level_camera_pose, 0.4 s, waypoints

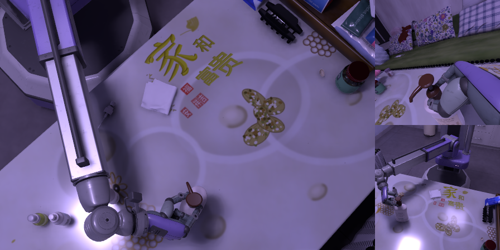R 19 1065 93, 58 54 62, 72 3 -70, 10, tips 15 23 122, 16 63 122, 7 32 70, -8 29 64, -17 31 56. Camera 1249, 0 96 26, 100 0 0
R505766273558554562572503430010t500500500i500500500m500500500r500500500l500500500

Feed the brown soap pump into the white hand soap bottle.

R505769273558554562572503430000t504536485i507465485r500500499l500500501
